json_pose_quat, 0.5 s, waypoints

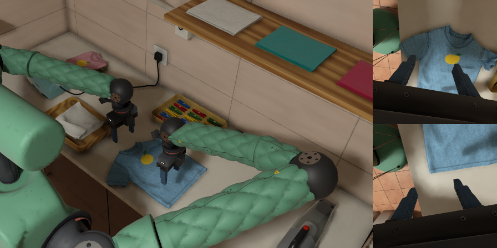R 585 -59 167, -1 -2 -100, 99 10 -1, 70. L 616 199 166, 1 -3 -100, 100 -10 1, 70. Base. Camera -229 -648 1340, 61 41 -68, 62 -78 8
{"right": {"position": [0.585, -0.059, 0.167], "rotation": [0.003, 0.671, 0.742, -0.008], "gripper": 0.070}, "left": {"position": [0.616, 0.199, 0.166], "rotation": [0.013, 0.740, 0.672, -0.007], "gripper": 0.070}, "base": [0.000, 0.000, 0.000]}

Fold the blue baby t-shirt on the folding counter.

{"right": {"position": [0.587, -0.076, 0.162], "rotation": [0.001, 0.711, 0.703, -0.001]}, "left": {"position": [0.601, 0.194, 0.163], "rotation": [0.001, 0.710, 0.705, 0.002]}}
